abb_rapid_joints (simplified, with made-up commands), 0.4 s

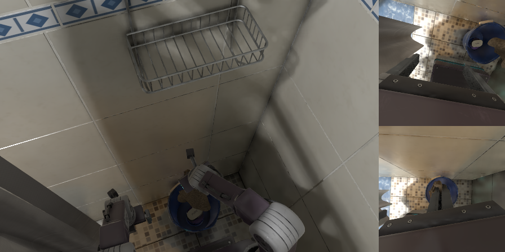R joints -24 7 124 -18 30 -158, 417 -77 596, 39 0 -92, 25 -96 11, 3. L joints -3 14 131 0 36 3, 334 173 518, 0 0 -100, 0 -100 0, 110. Torso joints 228. Camera 73 57 1689, 43 -16 -89, -33 -94 0
T_ROB_R: MoveAbsJ [-23.5,6.6,123.8,-18.3,30.0,-157.9], v10, fine, tool0;
T_ROB_R: g_MoveTo 3.1;
T_ROB_L: MoveAbsJ [-3.0,13.7,130.6,0.0,35.7,3.0], v10, fine, tool0;
T_ROB_L: g_MoveTo 110.0;
Set_torso [228.0];

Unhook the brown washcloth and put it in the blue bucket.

T_ROB_R: MoveAbsJ [-20.9,9.9,125.7,-14.8,26.0,-162.8], v80, fine, tool0;
T_ROB_R: g_MoveTo 1.8;
